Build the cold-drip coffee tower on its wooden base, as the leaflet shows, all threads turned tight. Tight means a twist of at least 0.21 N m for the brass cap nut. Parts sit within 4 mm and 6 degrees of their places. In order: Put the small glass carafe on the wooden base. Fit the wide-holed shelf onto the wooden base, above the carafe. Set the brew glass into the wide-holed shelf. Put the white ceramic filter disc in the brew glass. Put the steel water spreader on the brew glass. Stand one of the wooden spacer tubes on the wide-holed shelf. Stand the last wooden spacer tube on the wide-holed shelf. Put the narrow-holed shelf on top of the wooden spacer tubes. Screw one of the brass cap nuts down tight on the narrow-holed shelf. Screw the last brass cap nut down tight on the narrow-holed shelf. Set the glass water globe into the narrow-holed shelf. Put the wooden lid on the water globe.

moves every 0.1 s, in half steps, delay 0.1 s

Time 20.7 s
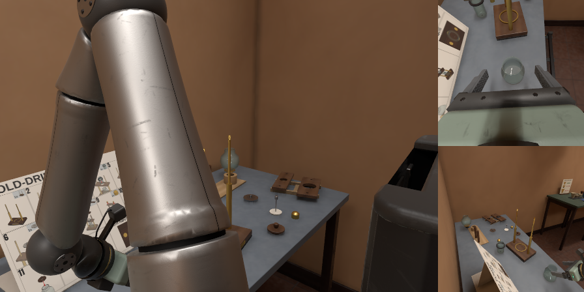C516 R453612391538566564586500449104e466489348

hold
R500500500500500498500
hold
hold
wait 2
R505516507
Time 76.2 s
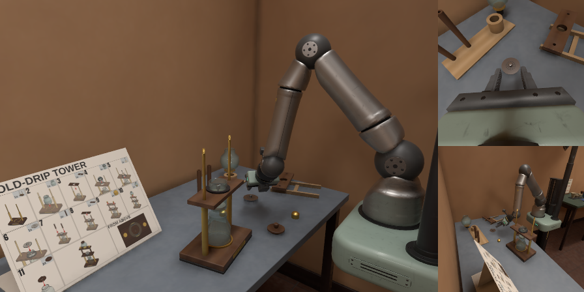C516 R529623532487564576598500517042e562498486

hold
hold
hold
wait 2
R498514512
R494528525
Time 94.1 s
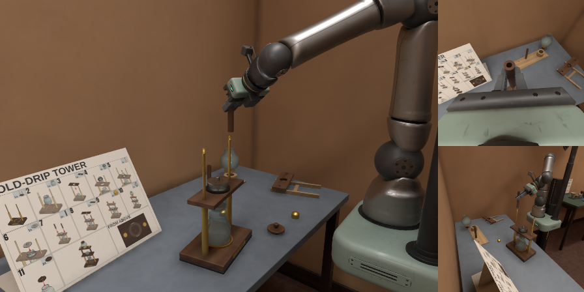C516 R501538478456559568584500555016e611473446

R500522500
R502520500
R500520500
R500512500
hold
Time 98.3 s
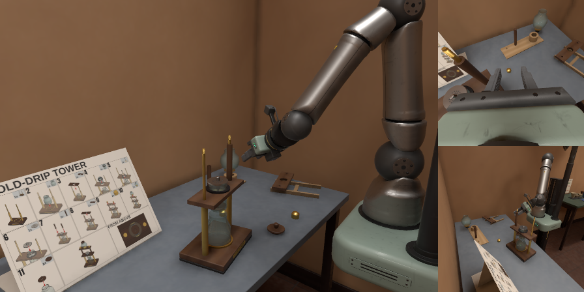C516 R519578488459559570586500550043e600474450

R467540590500508500500
R461540589500506500500
R457540588500506500500
R455540586500508500500
R450538583500508500500
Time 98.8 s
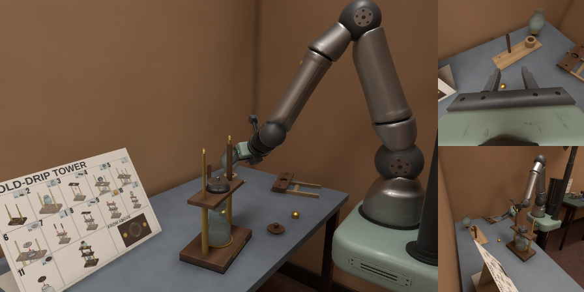C516 R510590513464559572590500544046e581480463

R450538581500506502500e442542558
R448538583500506502500
R448538581500508500500
R451536574500506500500
R456532568500506500500
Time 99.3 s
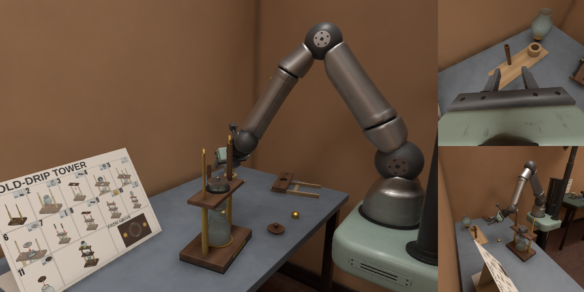C516 R496601536470559575593500537046e565492477

R468522552
R479514532502502502500
R490504514
R494502503500500500500
hold
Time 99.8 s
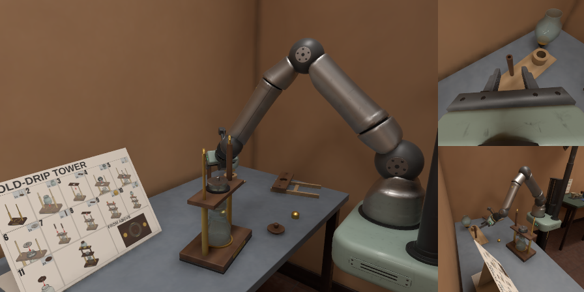C516 R489607548473559576594500534046e557501484

hold
hold
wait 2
R497510509
R493522519
R487536534
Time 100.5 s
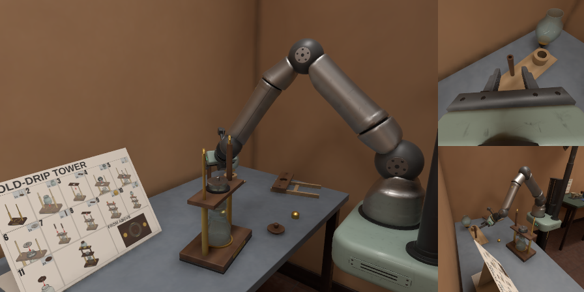C516 R488607549472559576594500534046e557502484

R484544543
R483548545
R484544539
R488532530
R493520519
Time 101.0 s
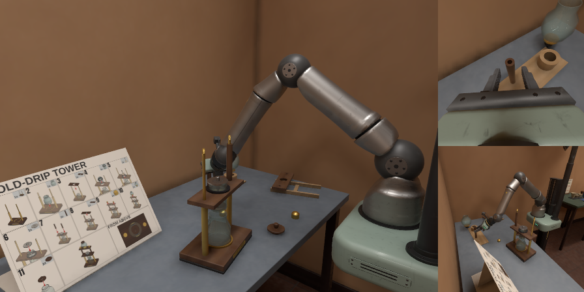C516 R484619559473559576594500534046e550512491

R497510509
hold
hold
hold
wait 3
R500500502500500500461
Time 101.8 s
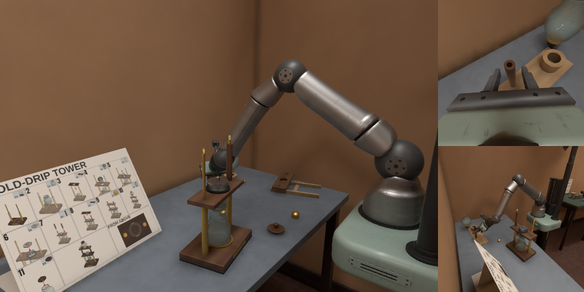C516 R483622562473559576594500534046e549515493

hold
R500500500
hold
R500490500
R500474500
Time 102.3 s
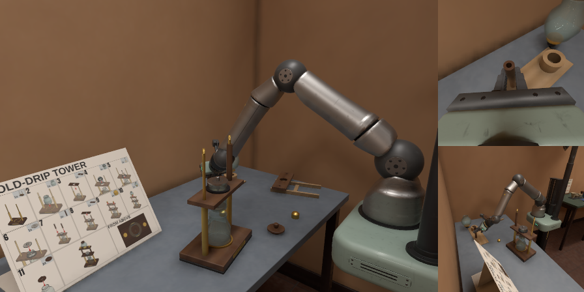C516 R483621562473559576594500534017e549515493

R500456500
R500444500
R502438498
R505440491500498500500
R510444474500494500500
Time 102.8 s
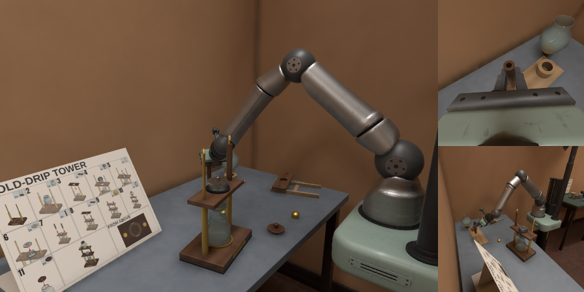C516 R483607562472559576594500534017e554508490

R520446448500490500500e546446473
R529444427500486500500
R532444420500482500500
R531444416500482500500
R533444416500482500500
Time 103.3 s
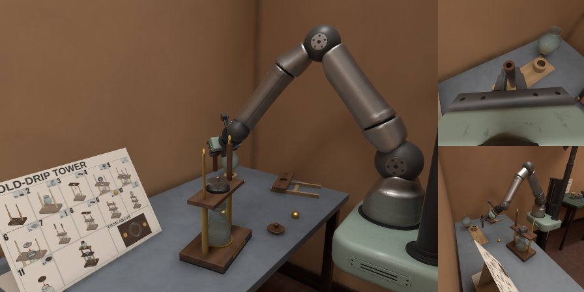C516 R490592545463558572589500546017e567492480

R535444414500482498500
R533444414498482498500
R533444416498482500500
R533444416500482500500
R533444414500482500500
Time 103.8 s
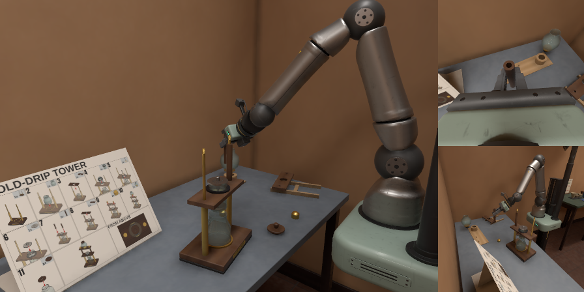C516 R500576521451559564580500561017e587479464

R533444414500484500500
R527444413500482500500
R523442411500482498500
R518442410500482498500
R512442409498482500500
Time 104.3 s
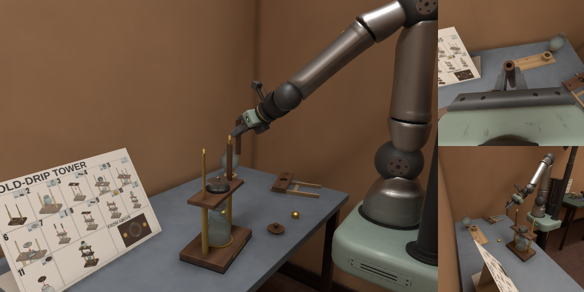C516 R508560497441559555568500573017e612473447

R504442408498482500500
R494442408500482500500
R484444407500482500500
R476446409500482500500
R468452414500484500500
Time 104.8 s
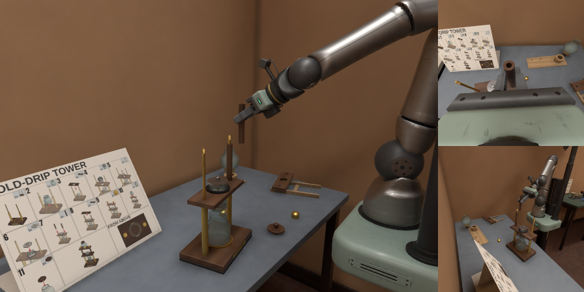C516 R507544471432559544555500584017e630475440

R461456421500486500500
R462464437500488500500
R471476458500492500500
R482488478
R493496491
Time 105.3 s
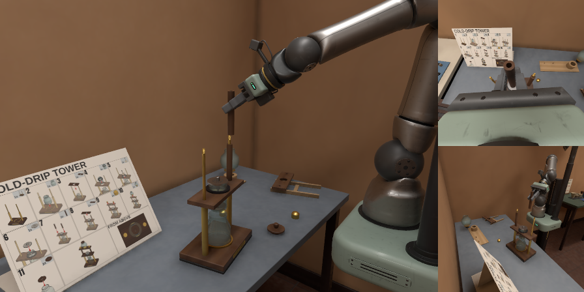C516 R499534454428559537546500589017e627474443

hold
hold
hold
R500500502
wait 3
R486502490
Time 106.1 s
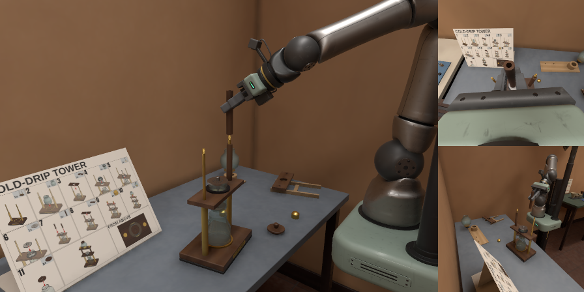C516 R498534454428559537546500589017e627474443

R468504479
R448508466498500500500
R436508455
R441512457
R455516469
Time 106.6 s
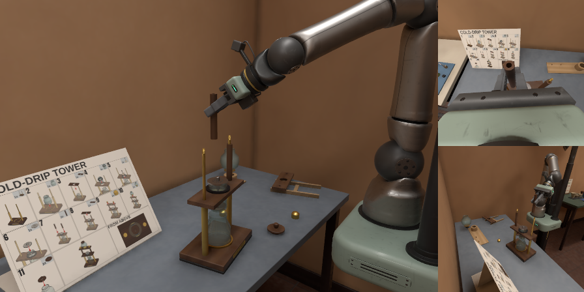C516 R486536445428559537546501589017e614473445

R475518484
R491524493
R500524498
R500522498
R500522500
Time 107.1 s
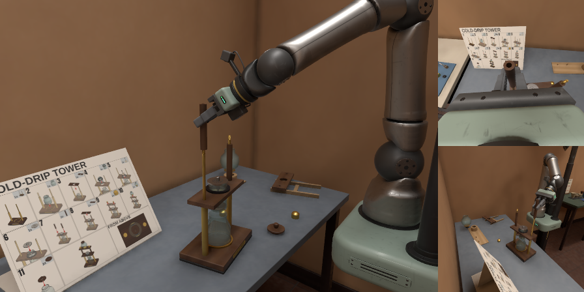C516 R481542442428559536546501589017e604474446

R500518500
R500510500
hold
R500508500
hold
hold
